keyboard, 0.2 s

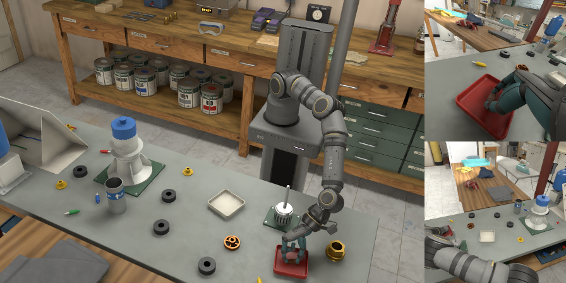R 260 998 745, -3 86 -50, -100 0 7, 10, tips 13 24 104, 13 56 105, 6 38 53. Base. Camera 1014, 1 60 80, 100 -2 0

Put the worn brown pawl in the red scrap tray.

> x10 thumb 0 -2 1 index 0 2 1
